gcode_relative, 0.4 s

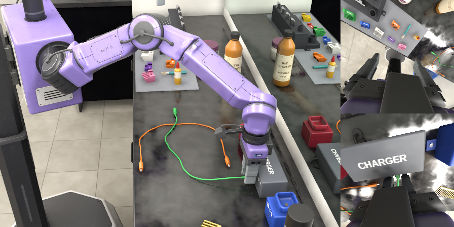R 449 -641 34, -3 1 -100, -35 -94 0, 24. L 477 53 305, 0 0 -100, 0 -100 0, 94. Base. Camera -100 -1347 817, 34 76 -56, 91 -42 -1

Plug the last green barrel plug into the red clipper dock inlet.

T1 G91 G1 X-0.3 Y1.3 Z2.6 A0.0 B0.0 C0.0 S26.9
M100 (base) -0.3 0.0 -0.1
